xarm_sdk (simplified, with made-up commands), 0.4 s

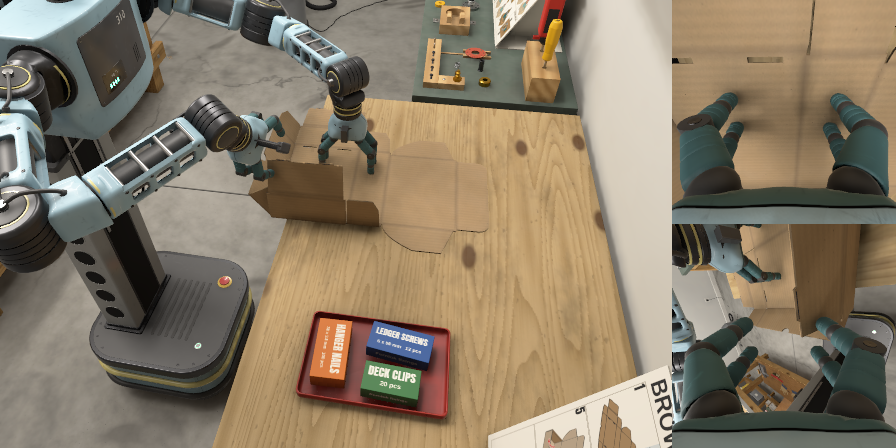R 430 -89 1010, 10 66 -75, -12 -74 -66, 65, tips 19 -40 131, 19 41 131, -19 40 131, -19 -39 131. L 561 73 866, 0 0 -100, 100 2 0, 96, tips 19 56 131, 19 -56 131, -19 -56 131, -19 56 131. Base. Camera 735 -869 1675, -15 67 -73, 98 19 -2
right.set_servo_cartesian([429.9, -88.5, 1009.9, -138.4, 0.2, -9.2])
right.set_gripper_position(491)
right.move_thumb(18.9, -39.5, 130.7)
right.move_index(18.6, 41.2, 131.0)
right.move_middle(-18.6, 39.7, 131.2)
right.move_ring(-18.6, -39.3, 131.4)
left.set_servo_cartesian([561.0, 73.3, 865.9, -180.0, 0.0, 91.1])
left.set_gripper_position(731)
left.move_thumb(18.7, 56.2, 131.3)
left.move_index(18.6, -56.0, 131.5)
left.move_middle(-18.6, -56.4, 131.5)
left.move_ring(-18.6, 55.6, 131.4)
base.move(0.0, 0.0, 0.0)

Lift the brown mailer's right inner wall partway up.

right.set_servo_cartesian([431.7, -81.1, 1009.0, -137.9, 0.0, -9.3])
right.set_gripper_position(462)
right.move_thumb(18.6, -40.2, 131.1)
right.move_index(18.6, 37.7, 131.0)
right.move_middle(-18.6, 40.0, 131.2)
right.move_ring(-18.6, -39.7, 131.4)
left.set_servo_cartesian([560.8, 74.2, 856.4, -179.9, -0.2, 90.8])
left.set_gripper_position(729)
left.move_thumb(18.8, 56.5, 131.3)
left.move_index(18.6, -55.9, 131.8)
left.move_middle(-18.6, -55.3, 131.2)
left.move_ring(-18.6, 56.4, 131.6)
base.move(-0.1, 0.1, 0.0)
